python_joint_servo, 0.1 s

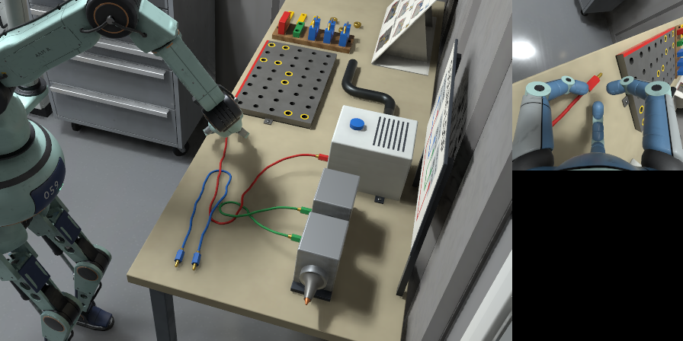R joints -17 45 97 -118 -50 104, 448 331 38, -16 68 -71, 76 55 35, 30, tips 0 -23 133, 20 11 133, -20 12 133. Torso joints 297. Base. Camera 839 -858 1053, -18 70 -69, 96 28 4
arm.servo_j([-0.303, 0.788, 1.684, -2.053, -0.866, 1.823])
arm.gripper.move(0.030)
arm.move_thumb(0.000, -0.023, 0.133)
arm.move_index(0.020, 0.011, 0.133)
arm.move_middle(-0.020, 0.012, 0.133)
torso.move(0.297)
base.move(0.000, 0.000, 0.000)

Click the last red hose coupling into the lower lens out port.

arm.servo_j([-0.326, 0.819, 1.671, -2.028, -0.848, 1.805])
arm.move_thumb(0.000, -0.023, 0.132)
arm.move_index(0.021, 0.012, 0.133)
arm.move_middle(-0.019, 0.012, 0.133)
